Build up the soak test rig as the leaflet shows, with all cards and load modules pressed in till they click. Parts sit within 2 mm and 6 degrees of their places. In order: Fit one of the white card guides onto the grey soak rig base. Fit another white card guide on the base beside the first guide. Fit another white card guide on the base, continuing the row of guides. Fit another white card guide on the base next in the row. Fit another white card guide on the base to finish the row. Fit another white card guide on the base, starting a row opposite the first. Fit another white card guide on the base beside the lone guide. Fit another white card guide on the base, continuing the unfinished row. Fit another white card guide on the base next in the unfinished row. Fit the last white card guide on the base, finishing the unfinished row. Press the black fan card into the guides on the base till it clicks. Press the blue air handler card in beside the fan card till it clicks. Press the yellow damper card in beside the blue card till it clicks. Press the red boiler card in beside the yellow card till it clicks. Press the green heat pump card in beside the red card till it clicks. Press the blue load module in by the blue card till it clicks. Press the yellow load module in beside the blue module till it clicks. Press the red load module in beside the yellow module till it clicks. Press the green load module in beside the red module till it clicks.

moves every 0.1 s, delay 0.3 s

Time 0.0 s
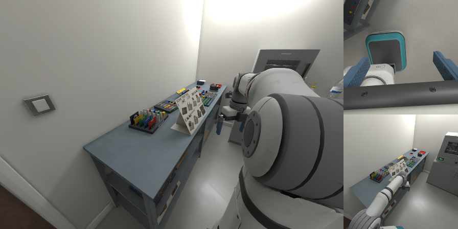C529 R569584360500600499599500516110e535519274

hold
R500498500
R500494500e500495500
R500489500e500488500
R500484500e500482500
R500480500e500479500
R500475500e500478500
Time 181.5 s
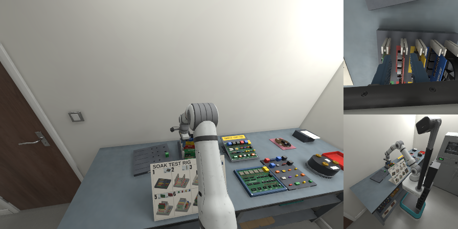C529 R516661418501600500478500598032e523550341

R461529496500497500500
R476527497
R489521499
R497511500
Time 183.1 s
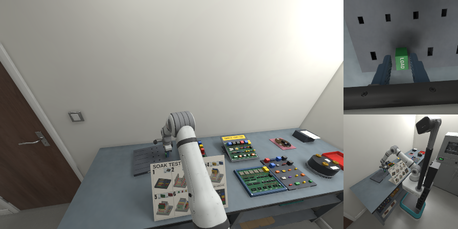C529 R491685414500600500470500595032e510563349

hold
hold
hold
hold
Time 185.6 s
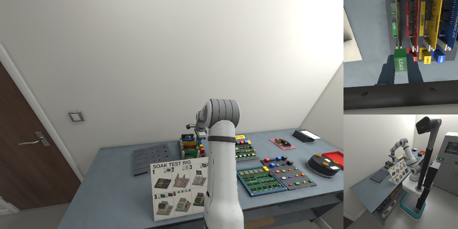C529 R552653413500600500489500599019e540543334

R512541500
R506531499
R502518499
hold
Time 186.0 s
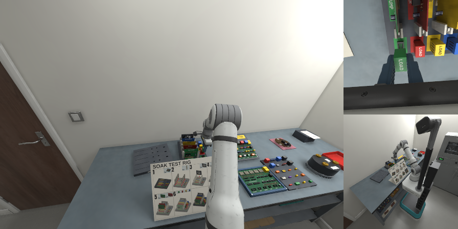C529 R564672412500600500493500600019e549553342

R499501500
hold
hold
R500503500
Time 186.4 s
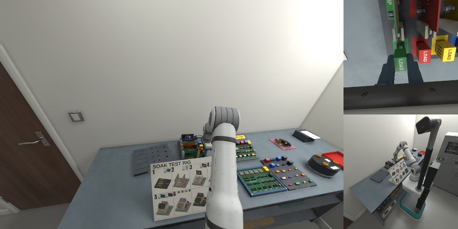C529 R564676412500600500493500600019e549555344

R499506500
R499508500499500500500
R499509500
R500509500
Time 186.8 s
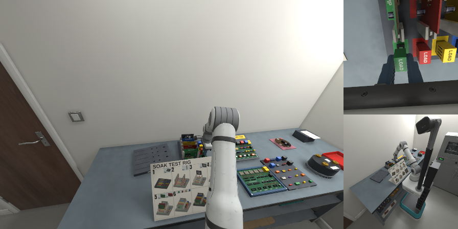C529 R564677412500600500493500600019e549556345

R500510499
R500514500
R500516500
R500519500
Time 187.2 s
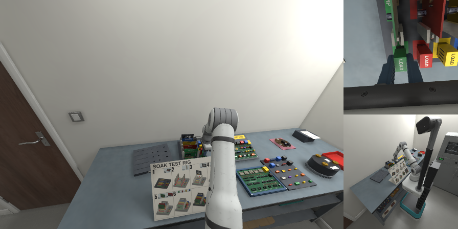C529 R564680413500600500493500600019e549557347

R500521500
R500518500
hold
R500518499
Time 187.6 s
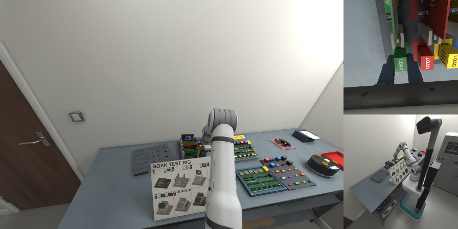C529 R564681413500600500493500600019e550559348

hold
R500516499
R500508499
R500500499
R500498499
hold
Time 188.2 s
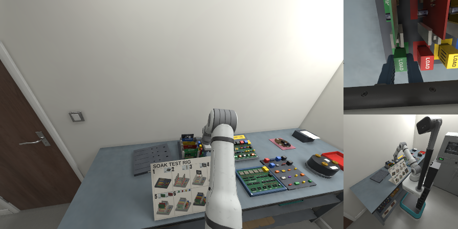C529 R564681413500600500493500600019e550559348

hold
R500499499
hold
hold
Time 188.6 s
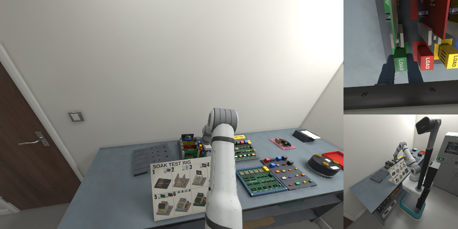C529 R564681412500600500493500600019e550558346

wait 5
R500500500500500500513
hold
hold
hold
R500497499
R500489499
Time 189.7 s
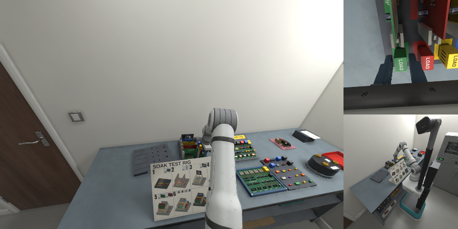C529 R564681412500600500493500600032e550558347

R500479499
R500467500
R500459500500500500540
R500451500500500500540
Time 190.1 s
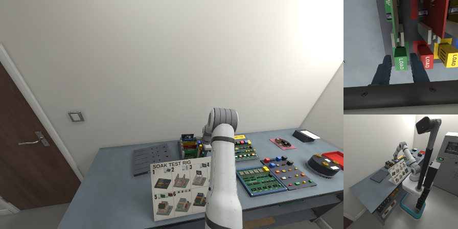C529 R564680412500600500493500600032e549557346

R500449499500500500540
R500451500500500500540
R500458500500500501540
R500469500499500501540
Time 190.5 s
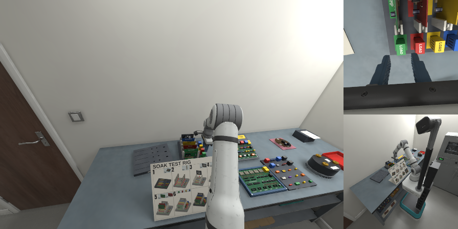C529 R564660412500600500493500600044e547547337

R500480500499500500540
R499491500500500500534
hold
R500500499500500500500
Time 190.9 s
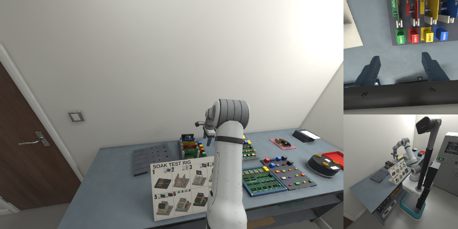C529 R564646412500600500493500600076e547543332

hold
R500500500
hold
hold
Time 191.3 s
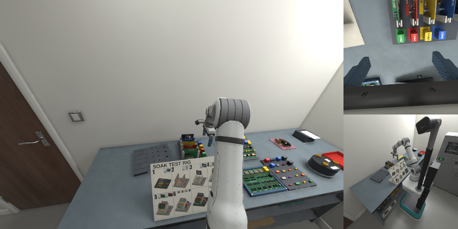C529 R564643412500600500493500600110e546542331

hold
hold
hold
hold
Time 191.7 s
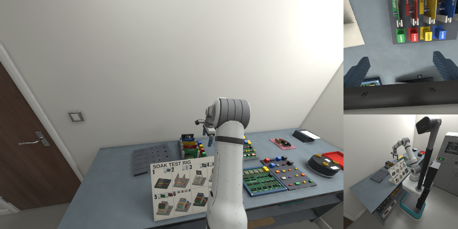C529 R564643412500600500493500600110e546542331

hold
hold
hold
hold
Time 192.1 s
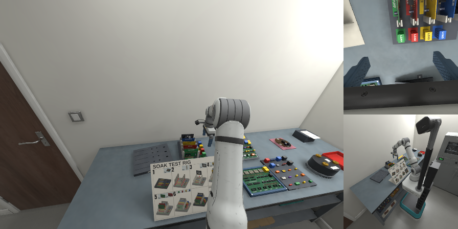C529 R564643412500600500493500600110e546542332

done
